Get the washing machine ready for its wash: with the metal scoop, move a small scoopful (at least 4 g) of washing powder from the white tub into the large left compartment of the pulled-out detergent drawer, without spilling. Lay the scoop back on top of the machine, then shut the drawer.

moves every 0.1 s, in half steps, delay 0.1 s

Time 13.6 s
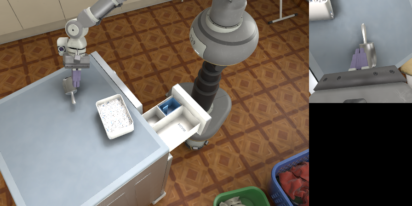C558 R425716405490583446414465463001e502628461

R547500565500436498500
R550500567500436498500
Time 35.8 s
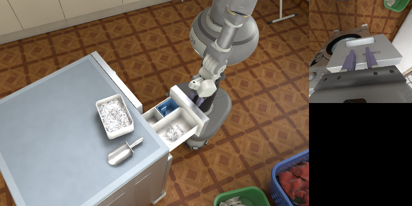C558 R547732395481597485562500422032e571593421

R411500434
R411498432
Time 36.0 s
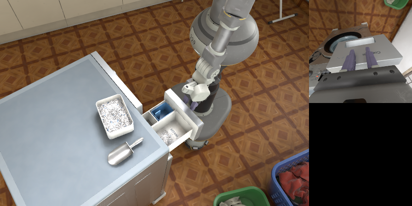C558 R541733390481597485562500421032e570595420

R411498430
R411498432
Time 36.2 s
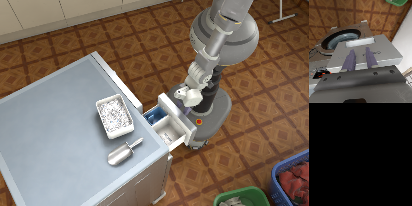C558 R533733384482597486562500421032e569598418

R413498433
R421498442
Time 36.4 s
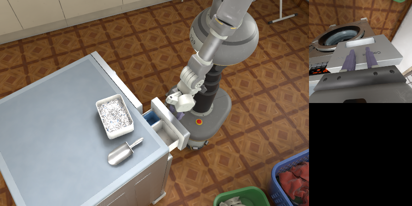C558 R526733379482597486562500422032e567601416

R436498451e490536482
R451498462
